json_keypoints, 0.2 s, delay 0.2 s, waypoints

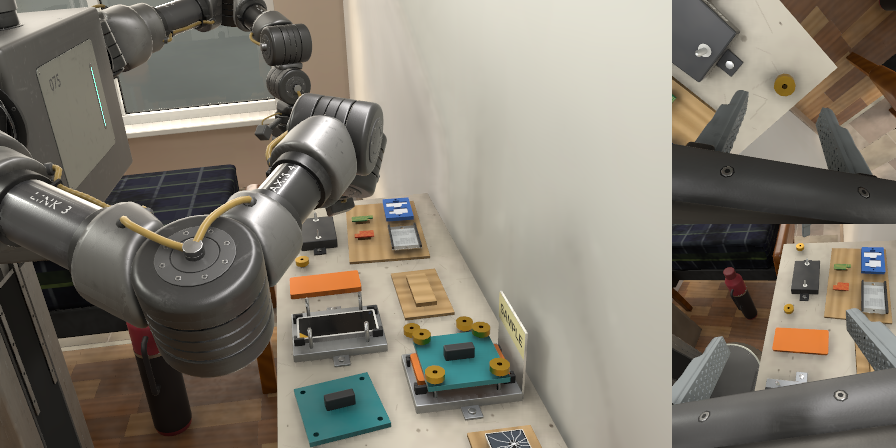R 462 -46 224, -22 82 -53, 95 30 7, 110. L 409 375 78, 0 0 -100, -57 82 0, 65. Camera 491 -902 592, -1 90 -44, 100 -3 -8
{"right": {"points": [488.6, -143.7, 287.8, 400.2, -65.6, 219.0, 523.8, -26.0, 228.2]}, "left": {"points": [409.2, 374.2, 197.7, 384.9, 409.8, 77.9, 433.1, 339.6, 77.5]}}

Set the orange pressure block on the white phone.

{"right": {"points": [453.8, -24.5, 322.8, 373.3, -0.9, 215.1, 456.2, 92.2, 252.1]}, "left": {"points": [408.7, 374.7, 198.0, 385.2, 410.0, 77.9, 432.8, 339.4, 78.0]}}
